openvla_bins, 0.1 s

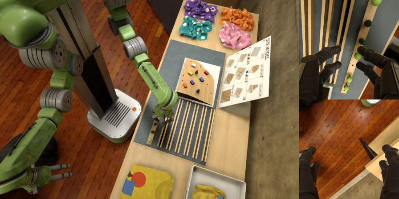R -406 328 732, -2 43 90, 91 -37 19, 126, tips 18 -74 147, 18 74 147, -18 74 147, -18 -74 147. L 71 101 976, -1 43 90, -100 -9 4, 31, tips 19 23 146, 18 -24 147, -18 -24 147, -18 24 147. Base. Camera 1028, 1 -43 -90

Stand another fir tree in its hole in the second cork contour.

128 128 128 128 128 128 255 128 128 128 128 128 128 128 128 128 128 128 128 120 137 133 128 132 139 62 128 128 128 128 128 128 128 128 128 128 128 128 128 128 128
